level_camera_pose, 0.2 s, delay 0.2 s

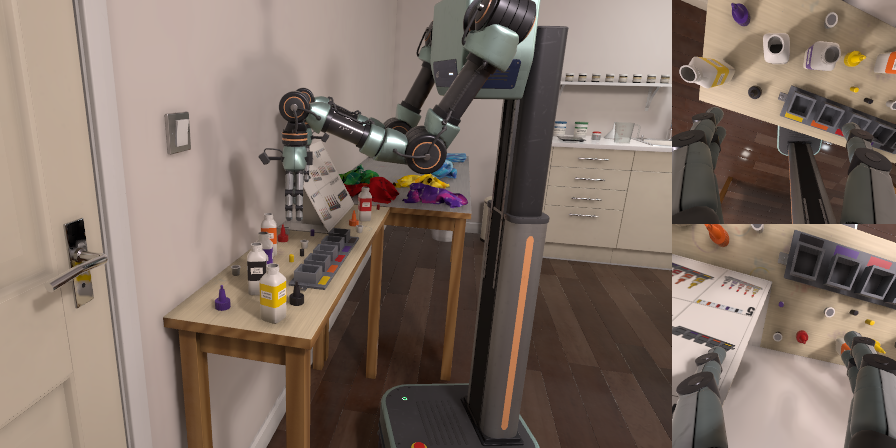R -101 296 1575, 0 100 0, 5 0 -100, 126, tips 0 -75 146, 12 74 147, -12 74 147. L -93 296 1142, 0 100 0, -5 0 100, 126, tips 0 75 145, 12 -74 147, -12 -74 147. Base. Camera 513, 1 28 96, 100 -2 0
R475574644500600500505500400126t500500500i500500500m500500500 L477574535500600500495500600126t500500500i500500500m500500500 B500500500

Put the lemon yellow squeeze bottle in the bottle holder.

L476575533500600500497500600111t500488500i500512500m500512500
